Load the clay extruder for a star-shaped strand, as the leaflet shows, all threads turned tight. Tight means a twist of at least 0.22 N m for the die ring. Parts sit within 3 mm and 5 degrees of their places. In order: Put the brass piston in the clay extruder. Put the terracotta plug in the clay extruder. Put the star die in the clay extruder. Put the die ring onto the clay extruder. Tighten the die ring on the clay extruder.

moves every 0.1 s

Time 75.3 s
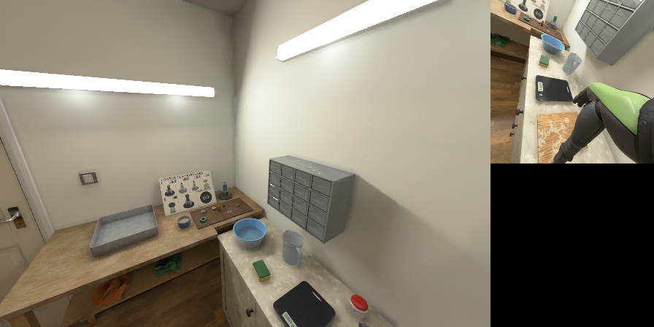C516 R575644310500600500511500599096t515488623i521606624m504606625r487607622e609533273 E506517

hold
Rm500498500
Ri498500500m500481499r500489501
Ri496500500m500456485r500458494
Ri495500500m502445462r502437467
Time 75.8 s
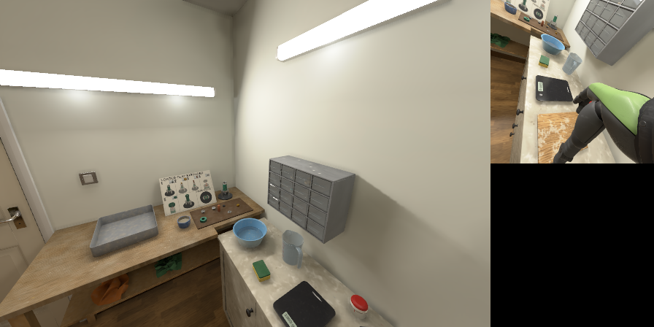C516 R575644310500600500511500599086t515488623i518605624m504573618r487578620e609533273 E506517

Rm502458456r503449447
Ri498500500m502482469r502477457
Rr501496479
Rm500499494r500499493
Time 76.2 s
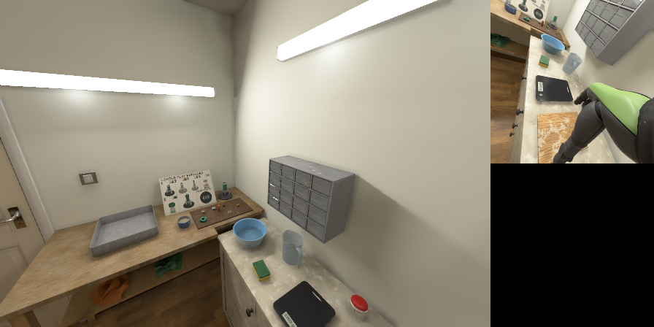C516 R575644310500600500511500599072t515488623i516605624m506544579r490540571e609533273 E506517

Rm500500495r500500495
R500497500e500497500
R500490500e500490500
R500482500e500482499
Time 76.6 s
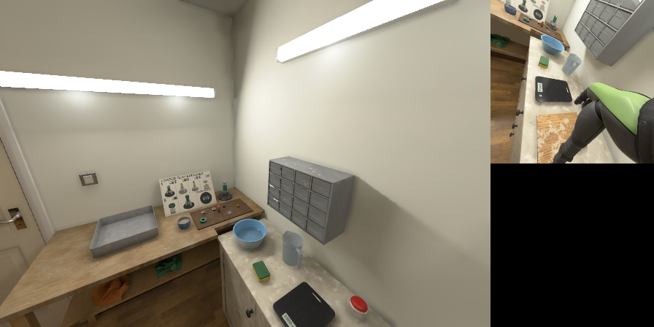C516 R575644310500600500511500599072t515488623i516605624m506544574r490540567e609534273 E506517

R500476500e502478498
R500475500e502477498
R500479499e499479501
R500488500e499487502
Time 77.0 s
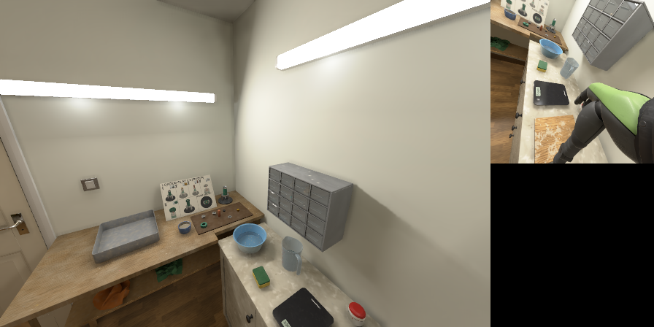C516 R575644310500600500511500599072t515488623i516605624m506544574r490540566e609534273 E506517

R500496500e499495501
hold
hold
B500500502
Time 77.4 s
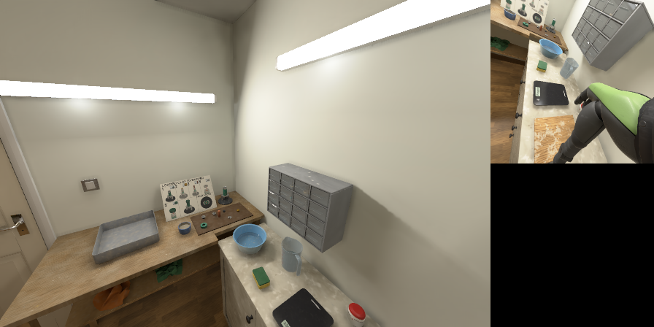C516 R575644309500600500511500599072t515488623i516605624m506544574r490540566e609533273 E506517

B500500509
B500500520
R499500501 B500500533
B500500544
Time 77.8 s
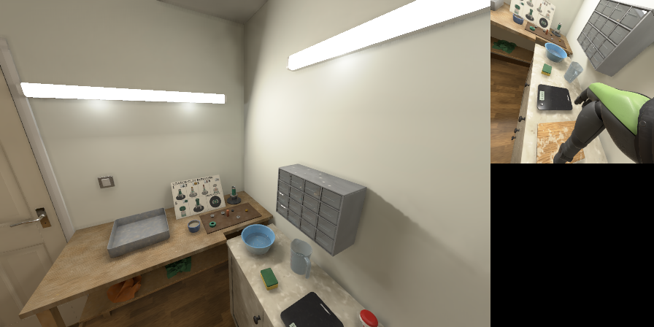C516 R575644310500600500511500599072t515488623i516605624m506544574r490540566e610533271 E506517

R498500502 B500500553
B500500561
B500500568
B500500573
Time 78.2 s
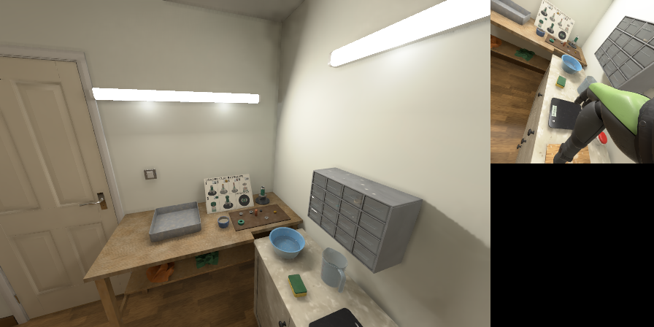C516 R575644310500600500511500599072t515488623i516605624m506544574r490540566e610533271 E506517

B500500577
B500500580
B500500580
R499499500 B500500579
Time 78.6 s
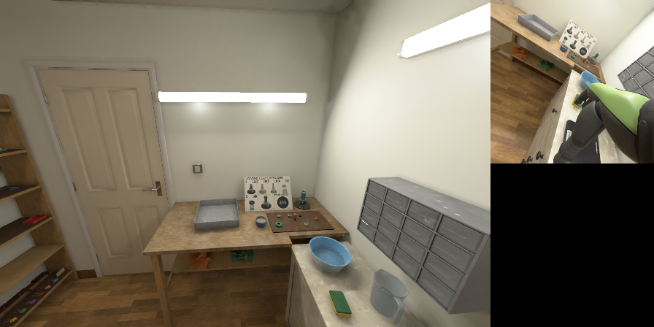C516 R575644310500600500511500599072t515488623i516605624m506544574r490540566e610533271 E506517

B500500576
B500500572
B500500565
B500500557
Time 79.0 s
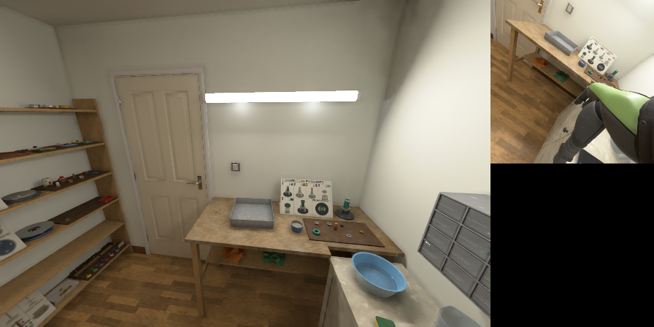C516 R575644310500600500511500599072t515488623i516605624m506544574r490540566e610533271 E506517

B500500549
R501500499 B500500539
B500500528
B500500517
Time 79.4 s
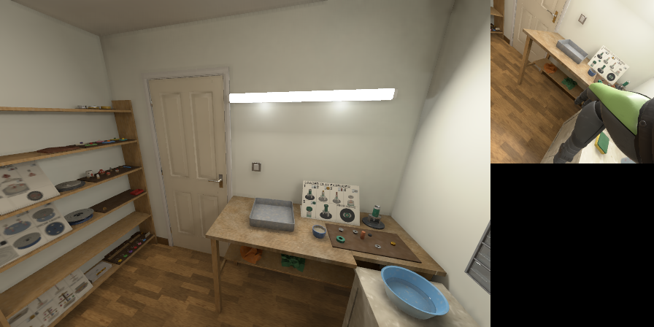C516 R575644310500600500511500599072t515488623i516605624m506544574r490540566e609533273 E506517

R501500499
B503500499
B508500496
B514500495
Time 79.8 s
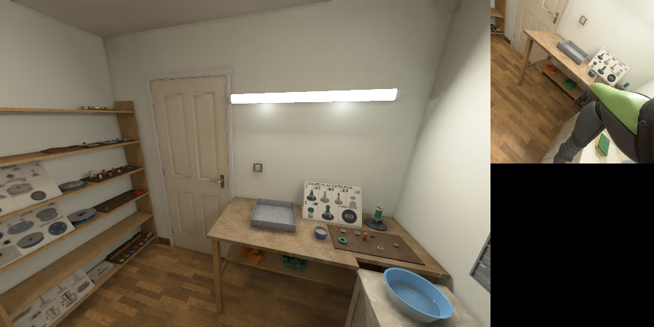C516 R575644310500600500511500599072t515488623i516605624m506544574r490540566e609533273 E506517

B519500493
B524500492
B529500490
B534500489
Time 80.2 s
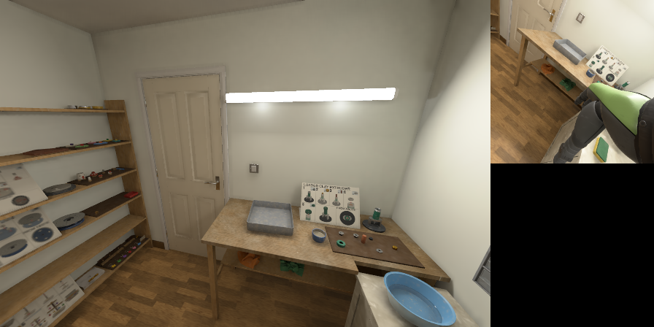C516 R575644310500600500511500599072t515488623i516605624m506544574r490540566e609533272 E506517

B539500487
B543499486
B547499485
B551499485
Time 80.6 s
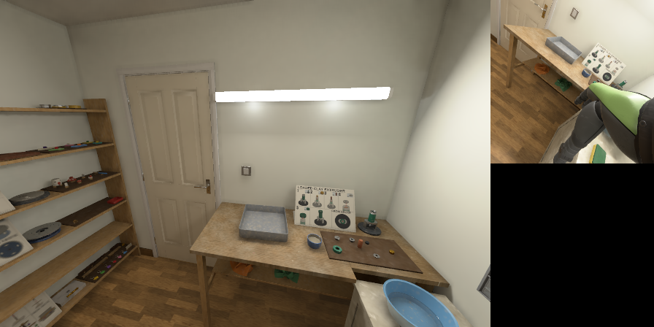C516 R575644310500600500511500599072t515488623i516605624m506544574r490540566e609533271 E506517

B556499484
B559499482
B562499481
B565499480
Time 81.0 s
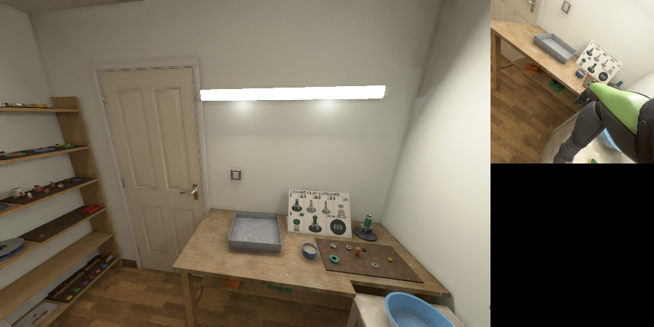C516 R575644310500600500511500599072t515488623i516605624m506544574r490540566e609533273 E506517

B568499479
B570499478
B572498478
B573498477
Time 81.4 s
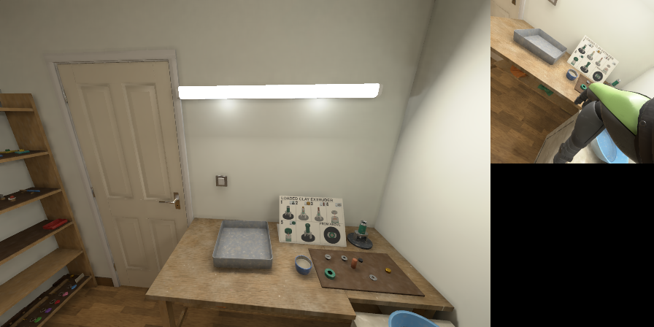C516 R576644310500600500511500599072t515488623i516605624m506544574r490540566e609533273 E506517

B574498478
B576498478
B576498477
B576498477
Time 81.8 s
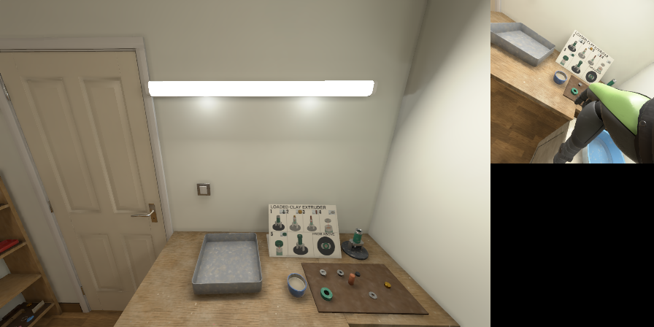C516 R575644309500600500511500599072t515488623i516605624m506544574r490540566e608533270 E506517

B576498478
B575499478
B574499478
B573498477
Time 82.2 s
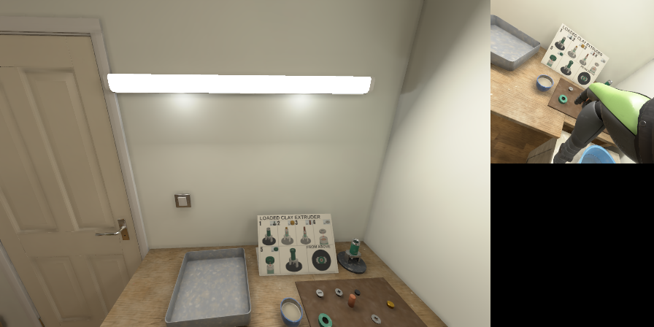C516 R575644309500600500511500599072t515488623i516605624m506544574r490540566e608533270 E506517

B572498477
B569499479
B566499481
B564499480
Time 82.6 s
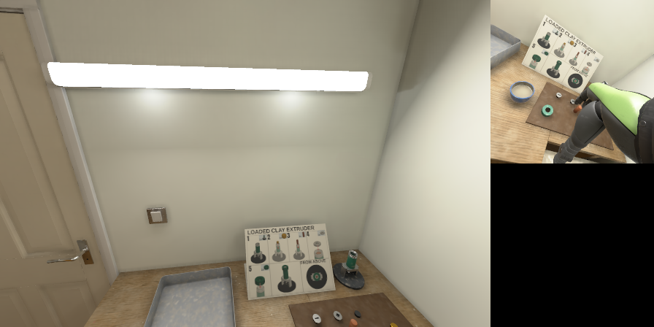C516 R575644309500600500511500599072t515488623i516605624m506544574r490540566e608533270 E506517

B562499480
B558499482
B554499483
B550499485
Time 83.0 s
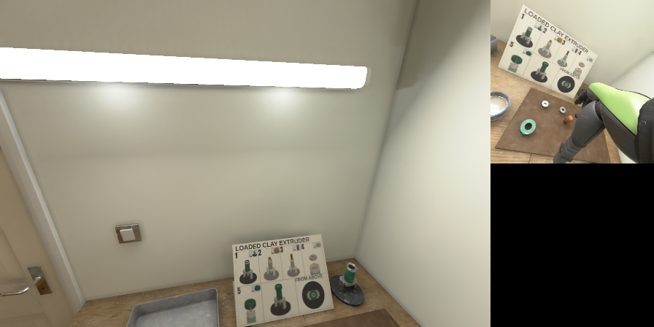C516 R575644309500600500511500599072t515488623i516605624m506544574r490540566e609533270 E506517

B546499486
B542499488
B537499489
B532499491
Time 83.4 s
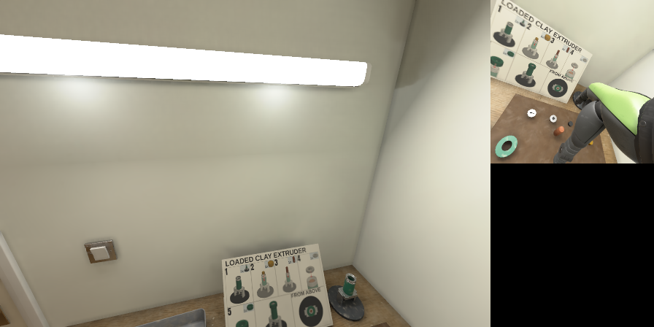C516 R575644309500600500511500599072t515488623i516605624m506544574r490540566e609533271 E506517

B528499493
B523500494
B517500496
B512500496
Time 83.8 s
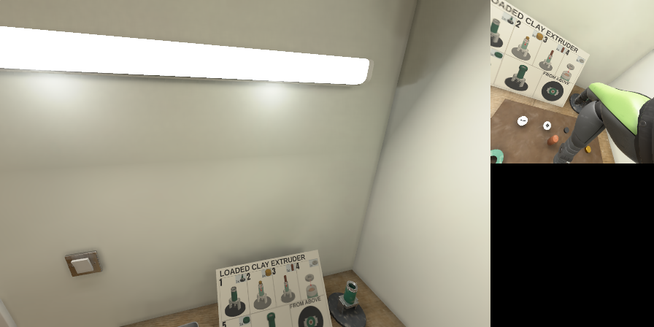C516 R575644309500600500511500599072t515488623i516605624m506544574r490540566e609533272 E506517

B507500496
hold
hold
hold
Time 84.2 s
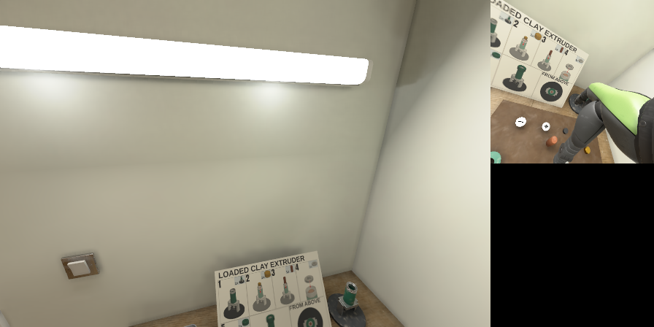C516 R575644310500600500511500599072t515488623i516605624m506544574r490540566e609533273 E506517

hold
hold
hold
E486511
